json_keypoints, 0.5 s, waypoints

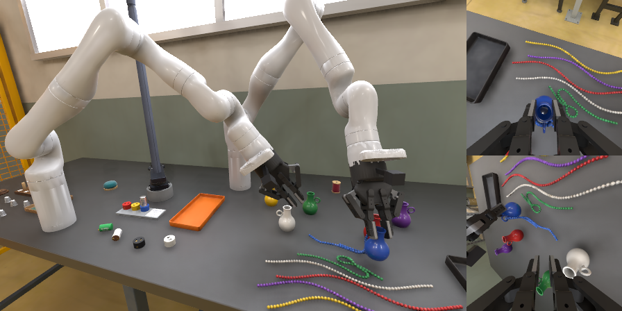R 439 329 121, 32 52 -80, -47 -65 -60, 15. L 599 438 95, 46 -18 -87, -36 -93 1, 24. Camera 883 -5 397, -90 34 -28, 36 93 -5
{"right": {"points": [401.1, 266.8, 216.6, 447.2, 340.0, 131.6, 430.9, 317.6, 110.6]}, "left": {"points": [543.7, 460.0, 198.9, 591.6, 417.6, 95.0, 607.2, 458.2, 94.7]}}

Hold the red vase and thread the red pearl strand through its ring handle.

{"right": {"points": [453.8, 254.4, 227.8, 501.3, 315.2, 134.3, 472.0, 304.4, 118.9]}, "left": {"points": [559.6, 471.4, 178.5, 612.1, 440.0, 74.8, 619.2, 458.7, 74.7]}}
